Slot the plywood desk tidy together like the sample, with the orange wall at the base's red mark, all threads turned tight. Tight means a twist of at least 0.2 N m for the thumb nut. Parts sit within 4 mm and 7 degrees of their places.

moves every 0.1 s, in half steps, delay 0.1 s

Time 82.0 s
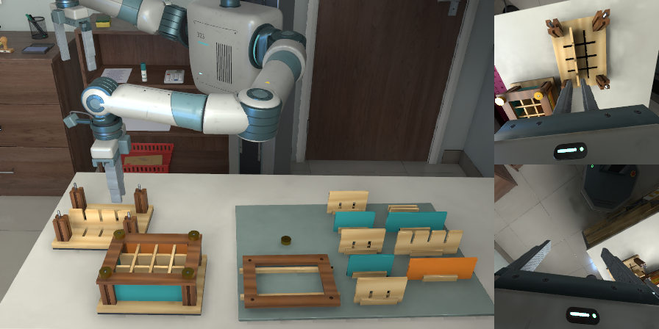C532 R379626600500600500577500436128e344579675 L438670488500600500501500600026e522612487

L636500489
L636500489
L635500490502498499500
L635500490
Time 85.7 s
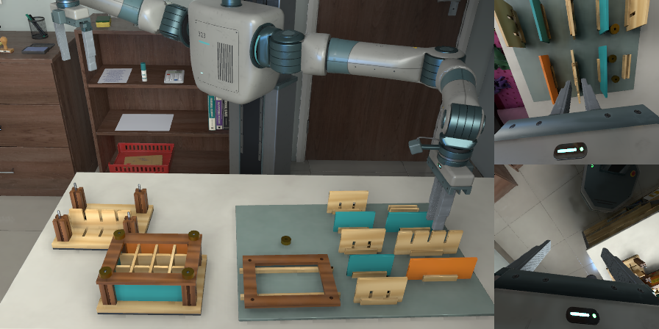C532 R379626600500600500577500436128e344579675 L619675471500600500496500600026e638608554

L496540500500502500500
L496560500e498510492
L497570502e498512492
L499570503e498512492
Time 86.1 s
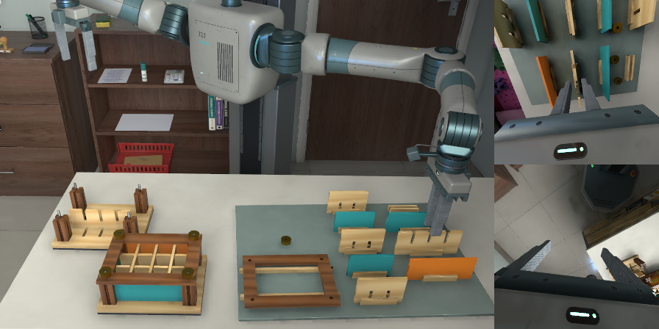C532 R379626600500600500577500436128e344579675 L618685471500600501497499600026e638609553

L499562503
L499540503
L499518503
hold
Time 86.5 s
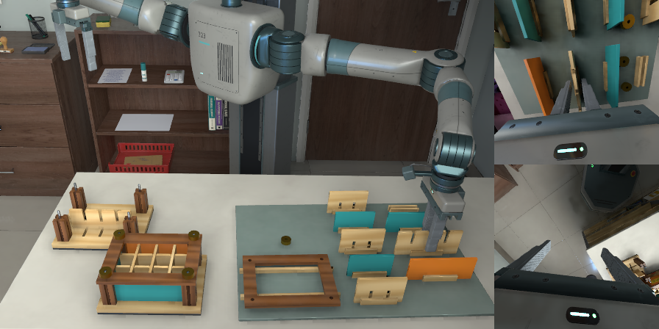C532 R379626600500600500577500436128e344579675 L618693471500600501497499600026e637610552

L501498502500500500474
hold
hold
hold
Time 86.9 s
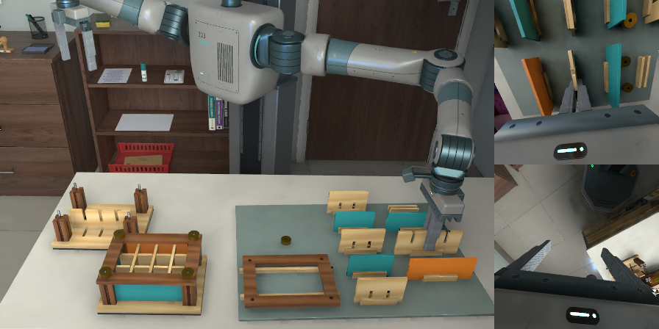C532 R379626600500600500577500436128e344579675 L619694471500600501497499600006e637610552

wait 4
L497496502
hold
hold
L498498504
